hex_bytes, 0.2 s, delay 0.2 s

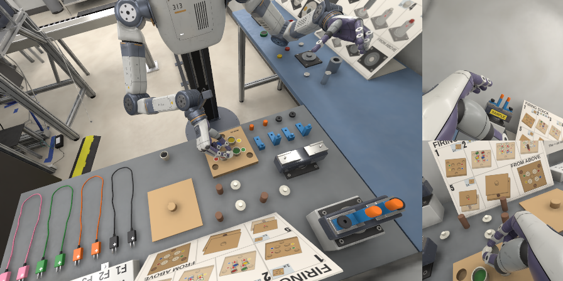R -23 582 322, 72 64 -25, -32 -1 -95, 1, tips 15 35 125, 16 59 126, 7 44 69, -10 41 61, -21 40 55. L 316 362 523, -57 19 -80, -68 44 59, 96, tips 15 12 123, 21 -106 124, 4 -106 125, -13 -107 122, -28 -104 102. Base. Camera 665, -11 84 53, 99 13 0

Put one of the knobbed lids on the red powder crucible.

7DC8028017F78017FDFFF800800800800800800800800800800800800800800800800800800800800800000800800800800800800800800800800800800800800800800800800
